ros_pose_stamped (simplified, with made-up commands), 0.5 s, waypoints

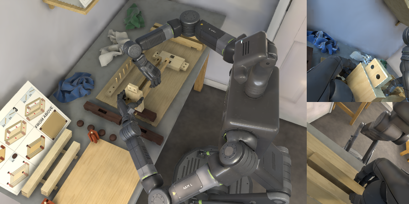R 436 -204 132, 11 -3 -99, -98 19 -11, 15, tips 16 32 124, 21 62 125, 4 62 126, -12 60 121, -27 60 110. L 493 -77 159, -24 -93 -27, -97 25 -1, 74, tips 16 -2 124, 21 -91 126, 5 -92 125, -12 -92 122, -28 -88 109. Base. Camera 183 617 1223, 16 -53 -83, -97 -25 -3
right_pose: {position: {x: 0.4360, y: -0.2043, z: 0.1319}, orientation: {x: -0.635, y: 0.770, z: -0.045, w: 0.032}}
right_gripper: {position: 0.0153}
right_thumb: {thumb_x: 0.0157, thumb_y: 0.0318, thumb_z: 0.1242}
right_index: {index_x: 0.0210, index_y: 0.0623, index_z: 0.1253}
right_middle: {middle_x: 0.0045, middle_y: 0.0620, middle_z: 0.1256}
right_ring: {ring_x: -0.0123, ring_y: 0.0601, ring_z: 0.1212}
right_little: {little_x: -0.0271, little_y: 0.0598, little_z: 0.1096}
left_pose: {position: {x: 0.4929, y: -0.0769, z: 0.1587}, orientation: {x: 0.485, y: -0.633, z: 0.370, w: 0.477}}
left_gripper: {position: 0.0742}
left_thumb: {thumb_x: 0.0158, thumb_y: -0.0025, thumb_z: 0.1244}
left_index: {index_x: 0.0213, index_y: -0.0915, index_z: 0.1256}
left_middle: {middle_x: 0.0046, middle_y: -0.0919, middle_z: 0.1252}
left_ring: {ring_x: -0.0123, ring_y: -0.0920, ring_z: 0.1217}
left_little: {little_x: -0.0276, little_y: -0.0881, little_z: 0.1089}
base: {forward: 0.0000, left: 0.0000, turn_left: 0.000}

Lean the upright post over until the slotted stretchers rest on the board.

right_pose: {position: {x: 0.4375, y: -0.1996, z: 0.1314}, orientation: {x: -0.636, y: 0.770, z: -0.045, w: 0.032}}
right_gripper: {position: 0.0007}
right_thumb: {thumb_x: 0.0139, thumb_y: 0.0468, thumb_z: 0.1195}
right_index: {index_x: 0.0207, index_y: 0.0531, index_z: 0.1227}
right_middle: {middle_x: 0.0046, middle_y: 0.0578, middle_z: 0.1241}
right_ring: {ring_x: -0.0123, ring_y: 0.0562, ring_z: 0.1199}
right_little: {little_x: -0.0271, little_y: 0.0597, little_z: 0.1096}
left_pose: {position: {x: 0.4927, y: -0.0768, z: 0.1543}, orientation: {x: 0.488, y: -0.631, z: 0.366, w: 0.479}}
left_gripper: {position: 0.0594}
left_thumb: {thumb_x: 0.0127, thumb_y: -0.0354, thumb_z: 0.1213}
left_index: {index_x: 0.0200, index_y: -0.0735, index_z: 0.1255}
left_middle: {middle_x: 0.0041, middle_y: -0.0825, middle_z: 0.1243}
left_ring: {ring_x: -0.0113, ring_y: -0.0869, ring_z: 0.1217}
left_little: {little_x: -0.0277, little_y: -0.0882, little_z: 0.1099}
base: {forward: -0.0001, left: 0.0001, turn_left: 0.000}
